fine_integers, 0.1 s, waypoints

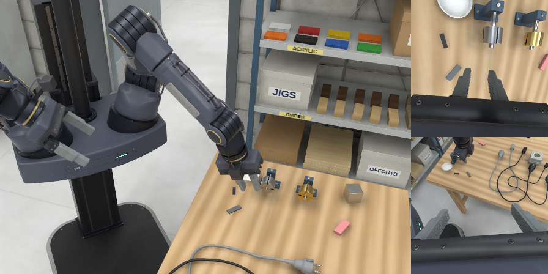R 412 -73 308, 28 68 -67, 94 -35 4, 110. L 499 321 88, 10 34 -93, 70 65 31, 30. Camera 1224 -185 904, -71 37 -60, 45 89 0
41240,-7290,30751,-20701,-14629,-9438,11000,49933,32118,8755,-11767,-28124,-5570,2997

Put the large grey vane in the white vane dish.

41172,-7216,30766,-20701,-14637,-9449,11000,49474,30107,7755,-14524,-26091,-4916,2997
